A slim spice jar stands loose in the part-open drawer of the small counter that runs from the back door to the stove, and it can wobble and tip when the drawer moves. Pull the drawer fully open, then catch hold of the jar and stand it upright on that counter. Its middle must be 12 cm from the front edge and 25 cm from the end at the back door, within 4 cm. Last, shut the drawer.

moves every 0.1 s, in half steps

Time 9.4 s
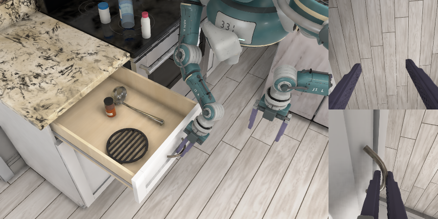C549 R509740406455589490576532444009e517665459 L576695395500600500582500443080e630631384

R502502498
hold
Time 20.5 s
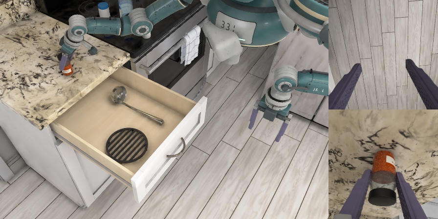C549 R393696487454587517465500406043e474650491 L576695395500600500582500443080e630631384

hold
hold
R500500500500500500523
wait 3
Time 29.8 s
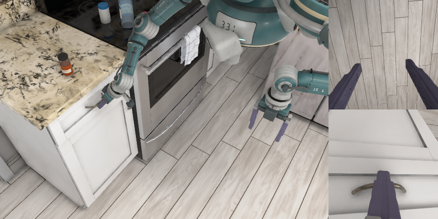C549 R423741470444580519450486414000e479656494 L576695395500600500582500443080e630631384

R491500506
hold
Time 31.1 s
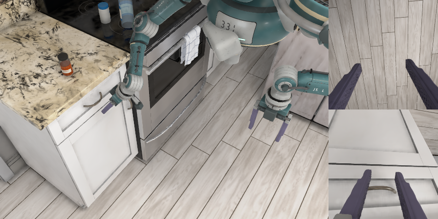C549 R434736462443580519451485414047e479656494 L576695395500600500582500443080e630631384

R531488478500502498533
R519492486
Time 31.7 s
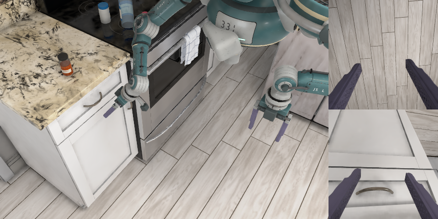C549 R439734458444581519450486414080e479656493 L576695395500600500582500443080e630631384

hold
hold
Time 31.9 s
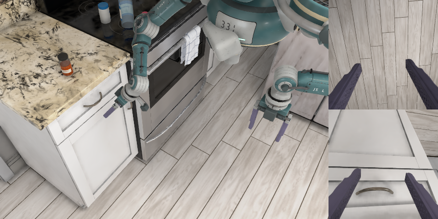C549 R439734458444581519450486414080e479656493 L576695395500600500582500443080e630631384

hold
hold
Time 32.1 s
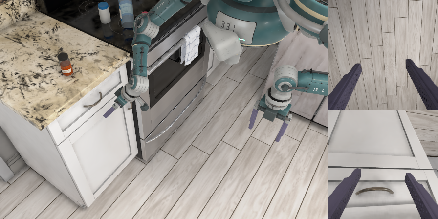C549 R439734458444581519450486414080e479656493 L576695395500600500582500443080e630631384

hold
hold
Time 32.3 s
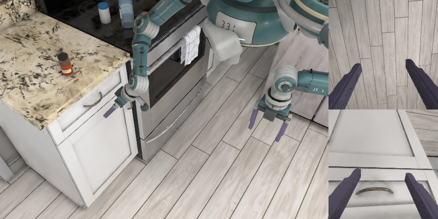C549 R439734458444581519450486414080e479656493 L576695395500600500582500443080e630631384

done
